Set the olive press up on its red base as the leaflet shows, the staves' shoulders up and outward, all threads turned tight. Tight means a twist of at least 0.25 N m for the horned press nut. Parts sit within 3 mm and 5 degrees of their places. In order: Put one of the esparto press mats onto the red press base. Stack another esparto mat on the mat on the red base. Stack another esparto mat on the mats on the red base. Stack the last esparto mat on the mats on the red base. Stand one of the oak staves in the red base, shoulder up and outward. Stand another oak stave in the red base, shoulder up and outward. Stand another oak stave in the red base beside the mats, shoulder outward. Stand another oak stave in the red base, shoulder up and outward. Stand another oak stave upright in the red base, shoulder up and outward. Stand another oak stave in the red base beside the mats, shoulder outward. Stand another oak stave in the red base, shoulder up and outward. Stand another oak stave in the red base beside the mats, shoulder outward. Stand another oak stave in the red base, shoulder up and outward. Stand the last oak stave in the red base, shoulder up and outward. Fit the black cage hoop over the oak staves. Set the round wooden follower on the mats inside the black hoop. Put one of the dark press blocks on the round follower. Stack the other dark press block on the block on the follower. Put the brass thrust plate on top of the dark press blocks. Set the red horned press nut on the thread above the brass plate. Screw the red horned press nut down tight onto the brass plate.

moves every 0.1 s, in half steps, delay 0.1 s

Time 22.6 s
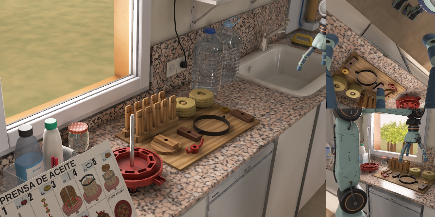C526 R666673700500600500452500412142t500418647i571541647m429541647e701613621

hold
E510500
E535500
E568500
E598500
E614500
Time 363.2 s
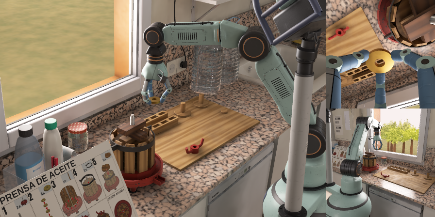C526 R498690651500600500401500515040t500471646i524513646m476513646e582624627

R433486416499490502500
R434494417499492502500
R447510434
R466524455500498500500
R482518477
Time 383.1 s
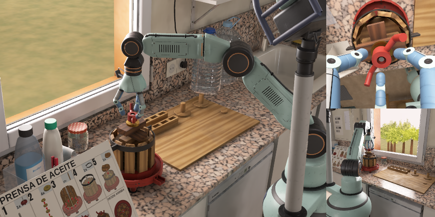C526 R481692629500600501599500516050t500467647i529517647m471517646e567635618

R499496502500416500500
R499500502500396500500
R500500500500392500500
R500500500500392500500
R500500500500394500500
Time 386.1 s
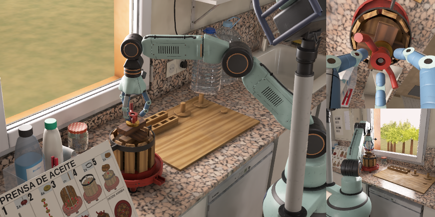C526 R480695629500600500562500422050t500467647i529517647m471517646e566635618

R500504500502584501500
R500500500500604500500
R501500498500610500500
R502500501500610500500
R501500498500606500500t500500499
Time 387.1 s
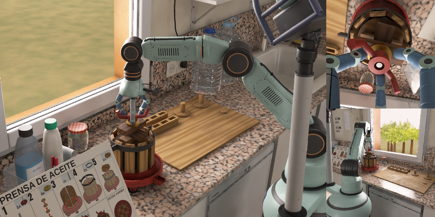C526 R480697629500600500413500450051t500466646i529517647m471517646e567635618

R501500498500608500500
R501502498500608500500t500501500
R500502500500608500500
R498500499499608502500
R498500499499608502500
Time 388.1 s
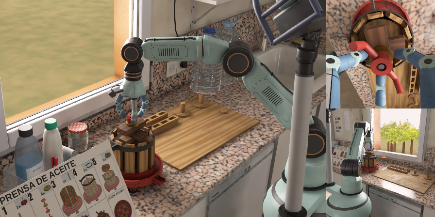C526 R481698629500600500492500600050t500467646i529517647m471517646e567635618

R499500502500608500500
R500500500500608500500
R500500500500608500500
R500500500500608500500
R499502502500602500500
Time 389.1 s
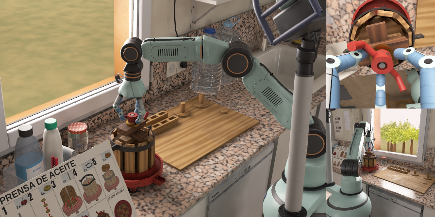C526 R480698629500600500599500516051t500467647i529517647m471517646e566635618

R502484501
R500472500
R500470500
R500476500500492500500
R500488500500454500500
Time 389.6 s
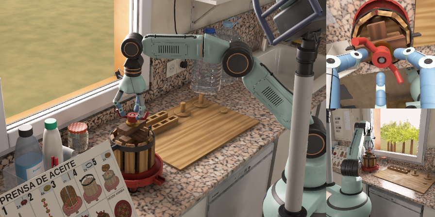C526 R480693629500600500599500516050t500467646i529517647m471517646e567635618

R500496500500412500500
R500500500500392500500
R500500500500390500500
R500500500500388500500
R500500500500388500500
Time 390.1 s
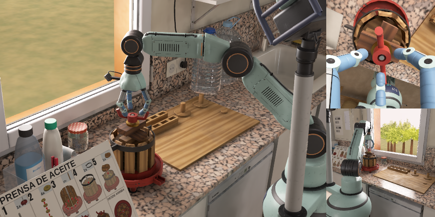C526 R480691629500600500562500579050t500467646i529517647m471517646e566635618

R500500500500388500500
R500500500500390500500
R500500500500388500500
R500500500500390500500
R500500500500388500500
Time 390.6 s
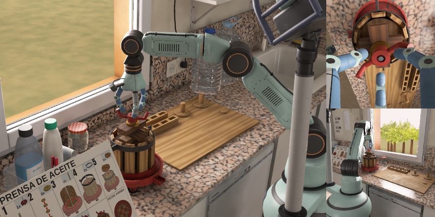C526 R480691629500600500463500593050t500467646i529517647m471517646e567635618

R500500500500388500500
R500500500500388500500
R500500500500388500500
R500500500500390500500
R500500500501390498500
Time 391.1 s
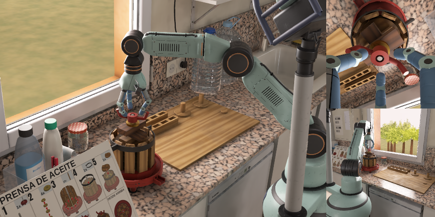C526 R480691629499600500401500514050t500467646i529517647m471517646e567635618

R500500500501390498500
R500500500500390500500
R500500500500390500500
R500500500500388500500
R500500500500386500500
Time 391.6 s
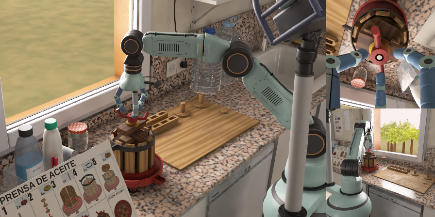C526 R480691629500600500437500423050t500467646i529517647m471517646e566635618

R500500500500390500500
R500500500500388500500
R500504500500396500500
R500516500500436500500
R500528500
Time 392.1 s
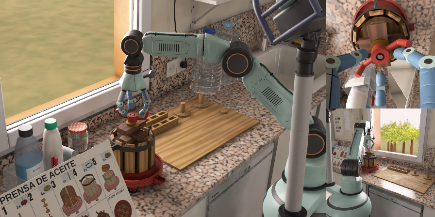C526 R480691629500600500533500406050t500467646i529517647m471517646e566635618

R500532500500496500500i501500500
R497540500500508500500
R494540501500546503500i505501501
R494538501502588504500i506502502
R494536501502610507500i509504504
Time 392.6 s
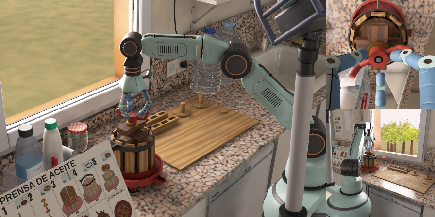C526 R481693629503600499531499405045t500467646i523513644m471517646e565637618

R500518497504616508500i513509506
R500520497504614505500i515510506
R497520498505614504500i518511506
R498520496505614504500i520512506
R498522496505616504500i522513507
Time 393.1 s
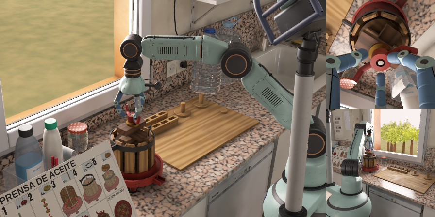C526 R481695629501600498436500424043t500467646i519511643m471517646e565636619

R496522495504614501500i523514507
R496522495504614498500i525514507
R495522494504614498500i527515507
R495522494504614498500i529516506
R495524494502616497500i530517506
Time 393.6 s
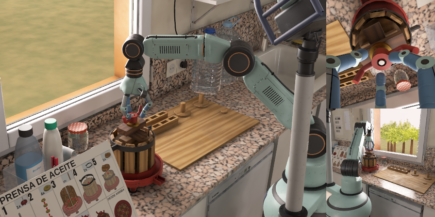C526 R481695630499600499401499517044t500467646i521512644m471517646e567635619

R494524495502614497500i531518506
R492524497501614496500i530519506
R491524498501616496500
R493526500501614496500i528519505
R493528500501614496500i527519504
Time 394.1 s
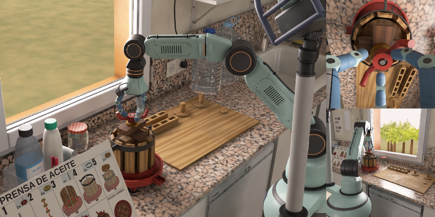C526 R481695629498600499465500594048t500467646i527513645m471517646e568634618

R494528501499614494500i525519504
R493528502498614493500
R494528505498616493500i521517503
R496508502498614496500i491495499
R502498497498614499500i480487498m500498500
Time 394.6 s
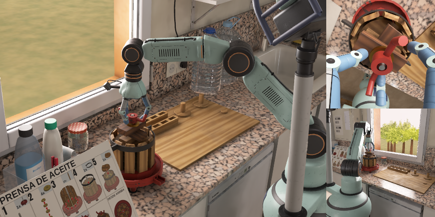C526 R480699629499600501563500577068t500467646i551531650m471518646e567635618

R502500497500604500500i480486497m500497500
R498500499500566500500i488492498
Rm500497500
Rm500497500
hold
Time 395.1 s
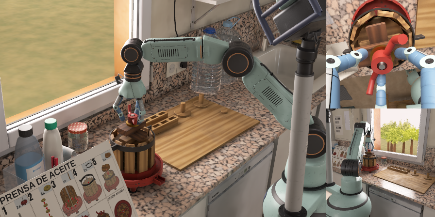C526 R480698629500600500599500516051t500467646i530517647m471518646e567635618

R500498500i499499500m500497500
R500486500m500497500
R500472500
R500470500
R500478500500494500500m501500500
R500488500500456500500m500501500
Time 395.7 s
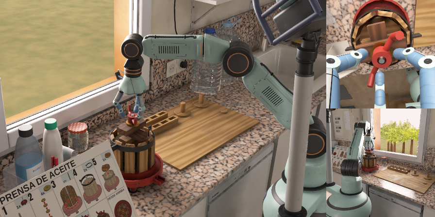C526 R480694629500600500599500517049t500467646i528516647m471515647e567635618

R500496500500414500500m500502500
R500500500500394500500
R500500500500388500500
R500502500500390500500
R500502500501390498500
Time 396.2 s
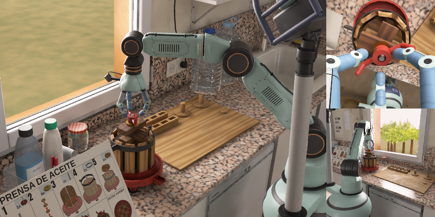C526 R480692629500600500562500579050t500467646i528516647m471516647e567635618

R500500500501388498500
R500500500500390500500
R500502500500392500500
R500500500500392500500
R500500500498388499500
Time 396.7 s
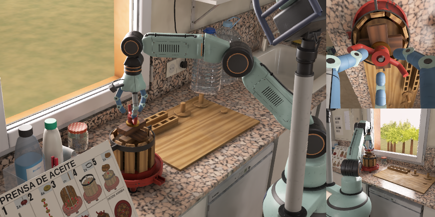C526 R480692629500600500475500597050t500467646i528516647m471517647e567635618

R500500500498388499500
R500502500500390500500
R500500500500390500500
R500500500500390500500
R500500500500390500500
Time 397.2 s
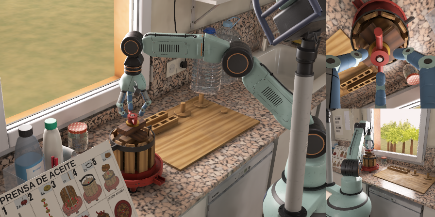C526 R480692629500600500402500518050t500467646i528516647m471517647e566635618

R500500500500388500500
R500500500500388500500
R500502500500390500500
R500500500500392500500
R500500500500390500500
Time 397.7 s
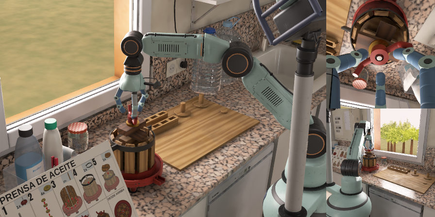C526 R480692629500600500434500425050t500467646i528516647m471517647e566635618

R500500500502388501500
R500500500502390501500
R501500498500392500500
R500500500500388500500
R500502500500398500500
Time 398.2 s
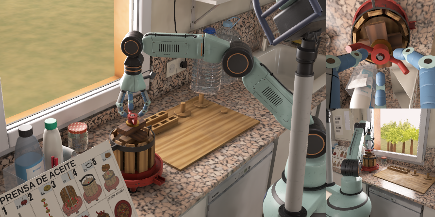C526 R480692629500600500530500404050t500467646i528516647m471517647e566635618

R500516500500436500500
R500530500
R500530500500496500500
R500522500500506500500
R500512500500542500500
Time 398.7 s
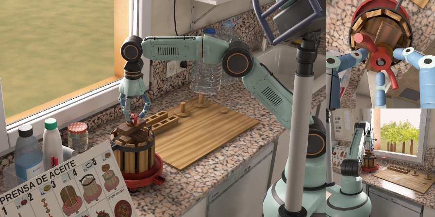C526 R480697629500600500572500430050t500467646i528516647m471517647e567635618

R500504500500582500500
R500502500500600500500
R502502501500604500500
R502500501500602500500
R500500500500602500500t500499500
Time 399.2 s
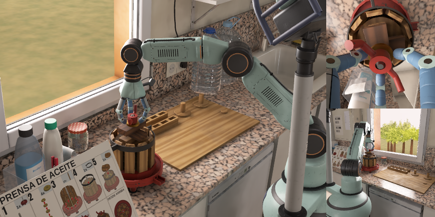C526 R480699629500600500511500401050t500467646i528516647m471517647e567635619

R500500500500602500500
R501500498500602500500
R501500498500600500500t500501500
R501500498500602500500
R500500500500604500500
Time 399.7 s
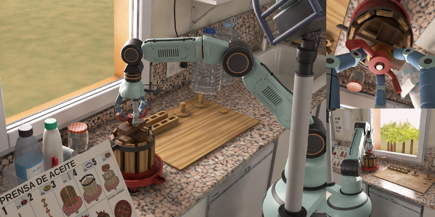C526 R480699629499600500426500433050t500466647i528516647m471517647e567635618

R500500500500604500500
R501500498498602499500
R501500498498602499500
R500500500500602500500
R498500499502594501500
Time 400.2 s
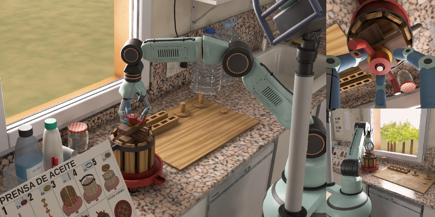C526 R481699629500600500403500523050t500467647i528516647m471517647e567635619

R498500499500560500500
R500500500500522500500
hold
hold
R498486499
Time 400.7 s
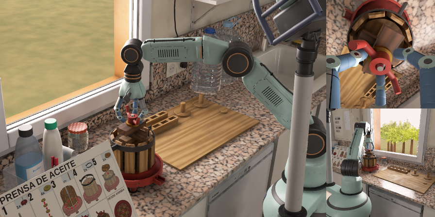C526 R481699629500600500423500564050t500467647i528516647m471517647e567635618

R498472499
R500468500
R500476500500492500500
R500488500500456500500
R500496500500416500500
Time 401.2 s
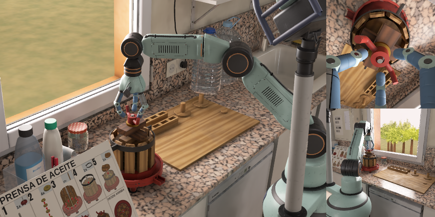C526 R480693629500600500421500562050t500467647i528516647m471517647e566635618

R500500500500396500500
R500500500500394500500
R500500500500392500500
R500500500500392500500
R500500500500392500500
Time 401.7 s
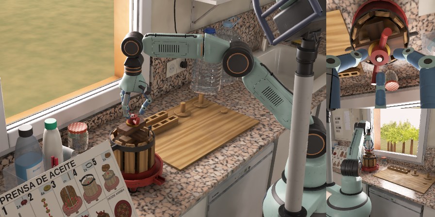C526 R480693629500600500403500477050t500467647i528516647m471517647e567635618

R500500500501392498500
R500500500501392498500
R500500500500392500500
R500500500500392500500
R500500500500392500500
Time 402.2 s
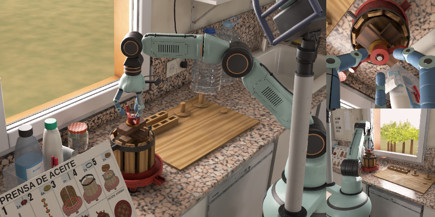C526 R480693629500600500468500405050t500467647i528516647m471517647e566635618

R500500500500390500500
R500500500500390500500
R500500500500394500500
R500502500500400500500
R500516500500436500500
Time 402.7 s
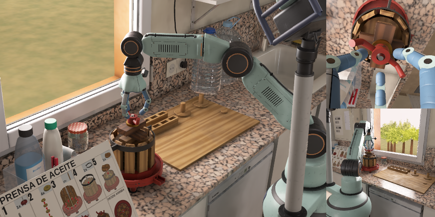C526 R480693629500600500563500423050t500467647i528516647m471517647e566635618

R500528500
R500530500
R500524500
R500514500
hold
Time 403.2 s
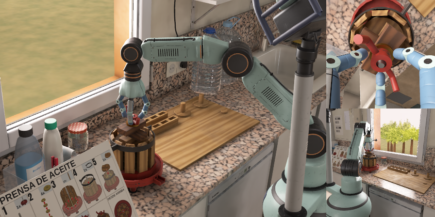C526 R480698629500600500582500443050t500467647i528516647m471517647e566635618

hold
Rt500505500i495497500m505497500
hold
Rt500505500i495497500
Rt500505500i495497500m505497500
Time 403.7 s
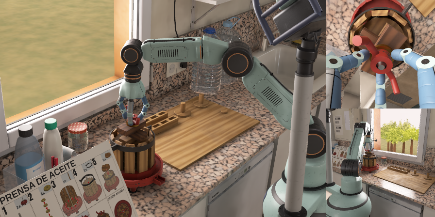C526 R480699629500600500582500443041t500471647i525514647m475514647e566635618

Rt500505500i495497500m505497500
Rt500505500i499500500
Rt500505500m505497500
Rt500499500i500500499m505497500
Rt500501500i497498499m501499500
Rt500513495i482489492m515492492
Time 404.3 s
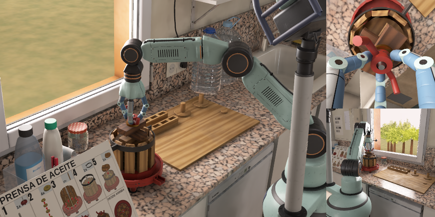C526 R480699629500600500582500443033t500476647i523514647m481511647e566635618

Rt500523489i471483484m525486484
Rt500524488i471483482m527485482
hold
Ri472482482m527485482
Rt500525486i469480479m530483479
Rt500528483i467478475m533481475
Rt500530482i464476472m535480472
R500498500500504500500
